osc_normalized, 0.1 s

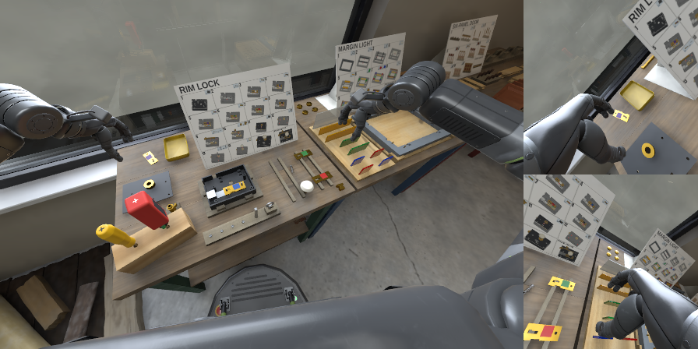R 512 -360 174, 0 1 -100, 100 -1 0, 66, tips 15 6 124, 23 88 126, 6 88 126, -10 40 66, -21 39 60. L 517 346 174, 0 1 -100, -100 0 0, 64, tips 15 -7 125, 23 -87 126, 6 -86 126, -10 -41 65, -22 -39 60. Base. Head -8 51. Camera 96 -16 557, 57 -8 -81, -13 -99 0

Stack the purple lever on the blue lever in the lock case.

[0.020, 0.015, -0.006, -0.004, 0.005, 0.000, -0.38, 0.000, 0.000, 0.000, 0.000, 0.000, 0.000, 0.000, 0.000, 0.000, 0.000, 0.000, 0.000, 0.000, 0.000, 0.000, 0.020, 0.015, -0.016, -0.004, 0.005, 0.000, -0.33, 0.000, 0.000, 0.000, 0.000, 0.000, 0.000, 0.000, 0.000, 0.000, 0.000, 0.000, 0.000, 0.000, 0.000, 0.000, 0.062, 0.072, -0.012, 0.000, 0.000]
